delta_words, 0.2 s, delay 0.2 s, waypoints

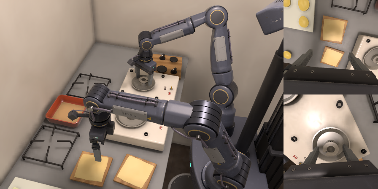R 41 909 1079, 0 100 0, -74 0 67, 71. L -111 818 610, 0 100 0, 14 0 99, 110. Base. Camera 1008, 2 68 73, 100 -3 0

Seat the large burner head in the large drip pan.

R up 16 away 2 tipaway 0 open 1 L right 0 tipaway 0 B500500500
